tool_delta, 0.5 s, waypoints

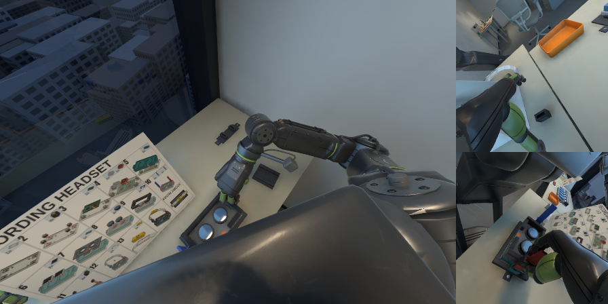R 20 497 159, 0 100 -3, -66 -3 -75, 13, tips 15 33 124, 23 61 126, 6 61 125, -10 42 56, -22 41 51. L -578 545 -57, -1 100 1, -75 -2 66, 96, tips 15 35 107, 21 -129 108, 4 -130 109, -12 -130 105, -30 -122 87. Base. Head -20 58. Camera 622, 0 85 53, 100 0 0

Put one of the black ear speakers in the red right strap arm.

R500500503500500500487t501508498i499496499m500497499r500500500l501499500 L500500500t500488510i501514512m501511510r500544505l501522512 B500500500
